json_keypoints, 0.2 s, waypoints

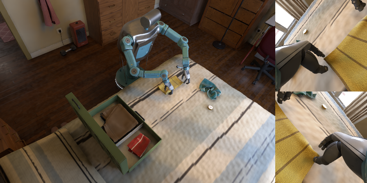R 685 -130 43, -11 -1 -99, 98 14 -12, 40, tips 15 19 124, 21 74 125, 4 74 125. L 695 121 43, -11 2 -99, -97 21 11, 44, tips 11 -19 125, 22 -69 129, 4 -88 126. Base. Camera 1229 -1147 1409, -42 45 -79, 66 75 7
{"right": {"points": [699.2, -129.0, 162.2, 656.0, -134.5, 46.4, 714.8, -126.0, 39.5], "thumb": [15.2, 19.4, 124.5], "index": [21.1, 74.2, 125.3], "middle": [3.8, 74.2, 125.3]}, "left": {"points": [707.9, 117.9, 162.1, 663.6, 127.6, 46.5, 726.1, 114.2, 39.3], "thumb": [11.4, -19.0, 124.5], "index": [21.9, -68.5, 129.2], "middle": [4.1, -88.1, 125.5]}, "base": [0.0, 0.0, 0.000]}

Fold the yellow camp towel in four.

{"right": {"points": [698.7, -129.6, 165.7, 656.4, -135.0, 49.6, 715.1, -126.5, 43.2], "thumb": [15.1, 19.5, 124.5], "index": [20.4, 74.8, 124.8], "middle": [3.7, 74.8, 125.4]}, "left": {"points": [707.1, 119.8, 165.2, 662.7, 129.1, 49.3, 726.9, 115.3, 42.4], "thumb": [11.4, -19.2, 124.5], "index": [22.0, -72.4, 130.2], "middle": [4.2, -88.3, 125.6]}, "base": [0.0, -0.1, 0.000]}
